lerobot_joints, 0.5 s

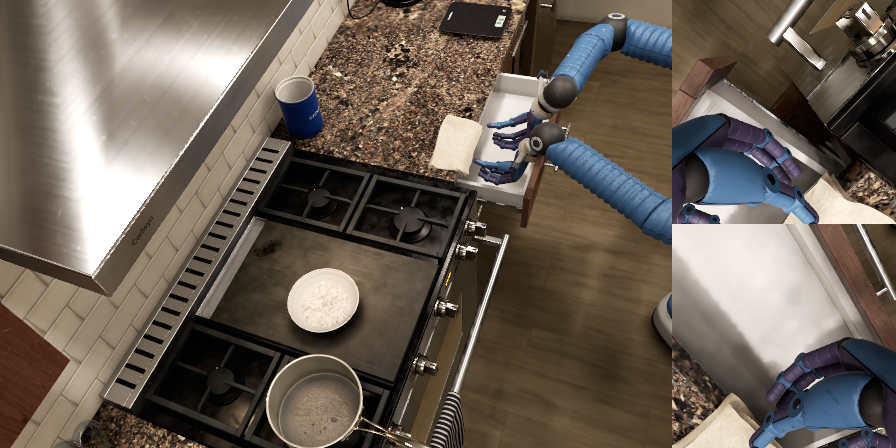R joints 64 74 -40 118 56 -95 -111, 710 -586 926, 77 -54 -34, -26 22 -94, 31, tips 14 19 145, 23 64 142, 6 64 142, -10 65 138. L joints 106 -12 -91 65 -100 59 32, 813 -483 924, 60 -73 -32, 23 -22 95, 31, tips 15 -19 144, 23 -64 142, 6 -64 142, -11 -65 137. Torso joints 207. Camera 1418 565 2310, -9 -61 -79, -92 36 -17
{"right_j1.pos": 63.7, "right_j2.pos": 73.7, "right_j3.pos": -40.0, "right_j4.pos": 118.0, "right_j5.pos": 56.1, "right_j6.pos": -95.0, "right_j7.pos": -110.7, "right_grip.pos": 26, "right_thumb_x.pos": 14.4, "right_thumb_y.pos": 18.7, "right_thumb_z.pos": 144.7, "right_index_x.pos": 22.8, "right_index_y.pos": 64.4, "right_index_z.pos": 142.3, "right_middle_x.pos": 5.8, "right_middle_y.pos": 64.4, "right_middle_z.pos": 142.4, "right_ring_x.pos": -10.4, "right_ring_y.pos": 65.0, "right_ring_z.pos": 137.7, "left_j1.pos": 106.0, "left_j2.pos": -11.9, "left_j3.pos": -90.8, "left_j4.pos": 65.0, "left_j5.pos": -100.0, "left_j6.pos": 59.1, "left_j7.pos": 31.9, "left_grip.pos": 26, "left_thumb_x.pos": 14.6, "left_thumb_y.pos": -18.6, "left_thumb_z.pos": 144.5, "left_index_x.pos": 23.0, "left_index_y.pos": -64.3, "left_index_z.pos": 142.1, "left_middle_x.pos": 5.7, "left_middle_y.pos": -64.5, "left_middle_z.pos": 141.9, "left_ring_x.pos": -10.8, "left_ring_y.pos": -65.2, "left_ring_z.pos": 137.3, "t1.pos": 207.4}

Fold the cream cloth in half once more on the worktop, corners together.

{"right_j1.pos": 63.5, "right_j2.pos": 73.4, "right_j3.pos": -40.2, "right_j4.pos": 118.1, "right_j5.pos": 55.0, "right_j6.pos": -94.2, "right_j7.pos": -110.7, "right_grip.pos": 29, "right_thumb_x.pos": 14.4, "right_thumb_y.pos": 16.7, "right_thumb_z.pos": 144.7, "right_index_x.pos": 22.8, "right_index_y.pos": 66.4, "right_index_z.pos": 142.3, "right_middle_x.pos": 5.8, "right_middle_y.pos": 66.4, "right_middle_z.pos": 142.4, "right_ring_x.pos": -10.4, "right_ring_y.pos": 67.1, "right_ring_z.pos": 137.7, "left_j1.pos": 106.2, "left_j2.pos": -10.5, "left_j3.pos": -90.4, "left_j4.pos": 66.5, "left_j5.pos": -99.5, "left_j6.pos": 59.4, "left_j7.pos": 30.9, "left_grip.pos": 27, "left_thumb_x.pos": 14.7, "left_thumb_y.pos": -18.4, "left_thumb_z.pos": 144.5, "left_index_x.pos": 23.0, "left_index_y.pos": -64.8, "left_index_z.pos": 142.1, "left_middle_x.pos": 5.7, "left_middle_y.pos": -64.5, "left_middle_z.pos": 141.8, "left_ring_x.pos": -10.8, "left_ring_y.pos": -65.2, "left_ring_z.pos": 137.3, "t1.pos": 207.4}
